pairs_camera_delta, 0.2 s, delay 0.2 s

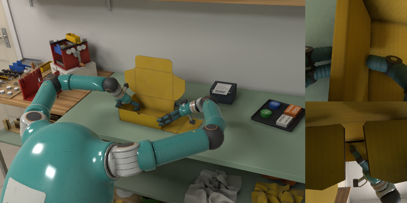R 69 58 1698, -80 21 57, -44 44 -78, 126, tips 0 -91 135, 12 89 137, -12 94 134. L -104 40 1807, 39 50 77, 88 6 -48, 36, tips 0 21 134, 12 -32 130, -12 -32 131. Base. Camera 942, -7 -87 -49

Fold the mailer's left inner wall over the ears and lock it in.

R: position x=+0 y=+0 z=+0 thumb thumb_x=+0 thumb_y=-1 thumb_z=-1 index index_x=+0 index_y=+2 index_z=-2 middle middle_x=+0 middle_y=-2 middle_z=+1 | L: position x=-1 y=-1 z=+1 rotation rx=+0.0 ry=-0.1 rz=+0.0 grip=-7 thumb thumb_x=+0 thumb_y=-5 thumb_z=+0 index index_x=+0 index_y=+1 index_z=+0 middle middle_x=+0 middle_y=+4 middle_z=-1 | base forward=+0 left=+0 turn_left=+0.0
